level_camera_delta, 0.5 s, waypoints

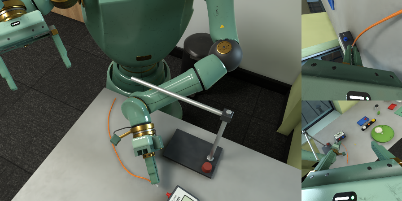R -236 422 400, 43 60 -67, -85 2 -53, 110. L 14 723 283, 25 44 -86, 24 83 50, 4. Camera 772, 0 79 61, 100 0 0

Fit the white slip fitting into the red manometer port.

R500500500500500500500 L508504490505505485498
